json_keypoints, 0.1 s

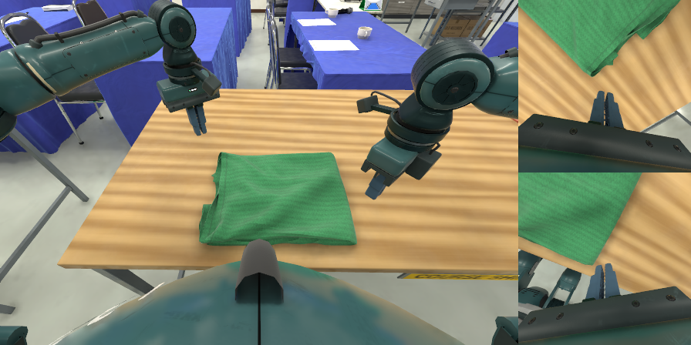R 343 -216 919, -2 -2 -100, 62 -78 0, 5. L 521 143 927, -1 -1 -100, -56 83 0, 4. Base. Head 0 48. Camera 108 0 1228, 67 0 -74, 0 -100 0
{"right": {"points": [344.7, -213.6, 1038.6, 335.1, -206.2, 918.6, 350.3, -225.5, 918.7]}, "left": {"points": [522.1, 144.0, 1046.5, 514.7, 153.1, 926.5, 528.2, 133.2, 926.6]}, "base": [0.0, 0.0, 0.000], "head": [0.000, 0.839]}

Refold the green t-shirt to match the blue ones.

{"right": {"points": [345.6, -188.6, 1024.6, 337.3, -183.2, 904.6, 350.1, -198.5, 904.7]}, "left": {"points": [515.1, 114.0, 1030.5, 508.4, 121.1, 910.5, 520.5, 105.2, 910.6]}, "base": [0.0, -0.1, 0.000]}
